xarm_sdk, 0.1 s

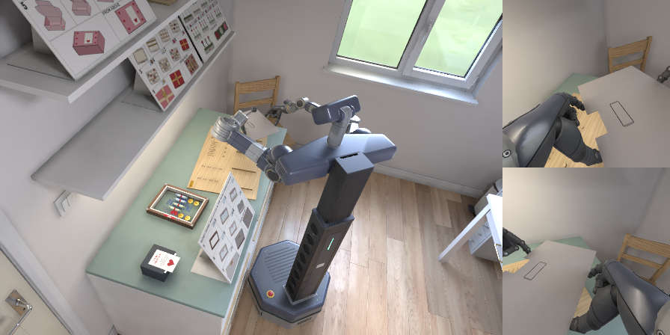R 676 -56 175, -10 54 -84, 98 20 1, 58, tips 14 -3 124, 14 97 125, 6 43 73, -10 40 65, -22 39 59. L 651 152 176, 8 -36 -93, -98 -21 -1, 57, tips 13 2 124, 15 -96 125, 7 -44 73, -10 -40 65, -22 -40 59. Base. Camera -779 804 1422, 63 -33 -70, -38 -92 9
right.set_servo_cartesian([676.0, -55.6, 174.9, 179.2, -33.2, 102.1])
right.set_gripper_position(513)
right.move_thumb(13.9, -2.9, 124.0)
right.move_index(14.0, 96.8, 125.1)
right.move_middle(6.0, 43.4, 73.2)
right.move_ring(-10.0, 40.2, 64.7)
right.move_little(-21.5, 39.3, 58.8)
left.set_servo_cartesian([650.6, 152.3, 176.0, -179.5, -22.0, -78.2])
left.set_gripper_position(506)
left.move_thumb(13.4, 2.5, 124.2)
left.move_index(14.9, -95.7, 125.2)
left.move_middle(6.7, -43.6, 73.1)
left.move_ring(-10.4, -40.2, 64.7)
left.move_little(-21.5, -39.6, 58.7)
base.move(0.0, 0.0, 0.0)

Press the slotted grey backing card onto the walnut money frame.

right.set_servo_cartesian([673.3, -51.4, 176.6, 179.2, -32.9, 102.2])
right.set_gripper_position(504)
right.move_thumb(15.3, -2.5, 124.2)
right.move_index(14.9, 96.1, 125.3)
right.move_middle(6.0, 43.4, 72.7)
right.move_ring(-10.0, 40.3, 64.5)
right.move_little(-20.7, 39.3, 59.2)
left.set_servo_cartesian([649.0, 154.2, 177.2, -179.4, -22.3, -78.2])
left.set_gripper_position(498)
left.move_thumb(15.4, 1.9, 124.4)
left.move_index(15.5, -95.3, 125.4)
left.move_middle(6.7, -43.5, 72.9)
left.move_ring(-10.5, -40.2, 64.6)
left.move_little(-21.2, -39.5, 58.9)
base.move(-24.2, 19.2, 5.9)
